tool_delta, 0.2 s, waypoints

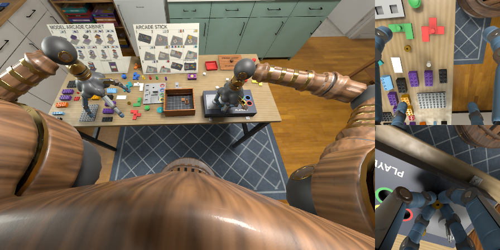R 223 653 425, -3 100 3, -95 -4 31, 15, tips 0 -16 177, 16 -1 176, 2 18 177, -18 0 177. L -410 552 386, 0 100 0, 69 0 -72, 195, tips 0 110 179, 110 0 179, 0 -110 179, -110 0 179. Base. Camera 1521, 0 91 41, 100 0 0

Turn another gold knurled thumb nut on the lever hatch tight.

R497501498500499589485t500519487i473501481m494468478r531500478 L500500500500500499500 B499500500
